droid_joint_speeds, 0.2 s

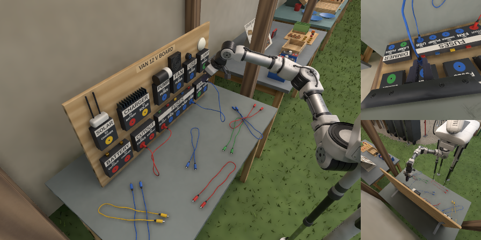R joints 57 105 -80 79 92 -75 24, 900 -159 289, 50 0 -87, -1 100 0, 11. Torso joints 665. Base. Camera 382 733 946, 45 -58 -68, -80 -60 -1

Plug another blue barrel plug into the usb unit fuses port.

[-0.27, -0.03, -0.03, -0.43, -0.04, -0.03, -0.18, 1.00, 0.000, 0.000, 0.000, 0.00]
